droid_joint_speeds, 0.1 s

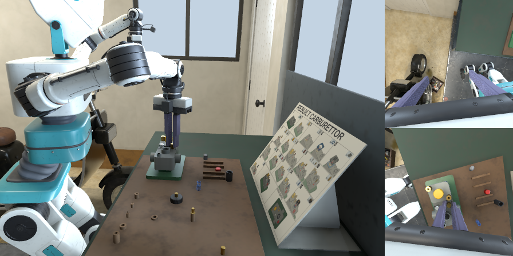R joints 114 35 -107 105 -72 82 15, 434 -140 111, 0 0 -100, 78 -63 0, 17. L joints 169 66 -136 98 -59 115 -153, 336 414 318, 0 0 -100, 0 -100 0, 128. Torso joints 299. Base. Camera 293 -1062 455, 21 93 -29, 98 -22 2

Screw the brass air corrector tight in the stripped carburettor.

[-0.20, 0.06, 0.24, -0.01, -0.13, 0.15, -2.05, 0.87, -0.01, -0.01, 0.00, 0.00, 0.00, -0.01, 0.00, 0.00, 0.001, 0.000, 0.000, 0.00]
